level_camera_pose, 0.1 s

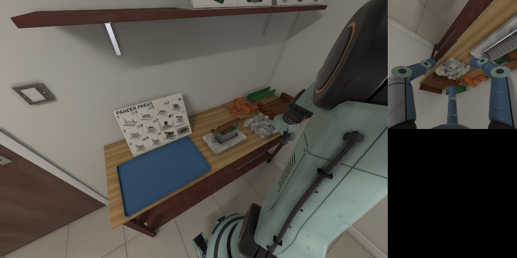R 410 475 440, 17 92 34, -63 -17 76, 74, tips 0 -45 146, 39 23 147, -39 22 146. Base. Camera 712, 0 71 70, 100 0 0
R602619360517592534437483576074t500500500i500500500m500500500 B500500500

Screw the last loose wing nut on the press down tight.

R606619358519592535439483578074
